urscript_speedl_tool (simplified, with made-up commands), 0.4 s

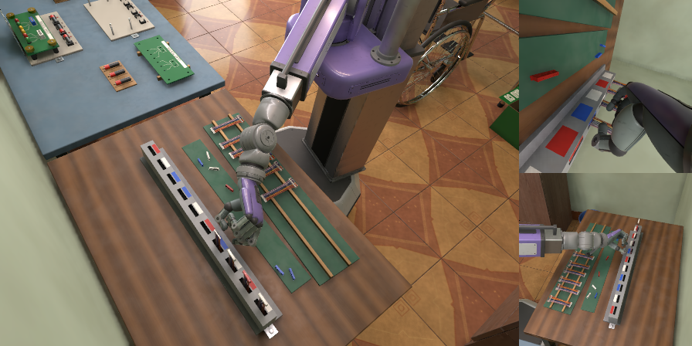R -24 717 335, -69 48 -54, 63 3 -78, 10, tips 18 27 104, 18 69 106, 7 36 86, -9 32 78, -18 32 70. Base. Camera 1593, 6 81 58, 100 -7 0

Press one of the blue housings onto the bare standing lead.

speedl(in_tool([0.036, 0.064, -0.058, -0.03, 0.66, 0.00]), a=5)
rq_move(226)
set_thumb([0.000, 0.000, 0.000])
set_index([0.000, 0.000, 0.000])
set_middle([0.000, 0.000, 0.000])
set_ring([0.000, 0.000, 0.000])
set_little([0.000, 0.000, 0.000])
set_base([0.000, 0.000, 0.000])
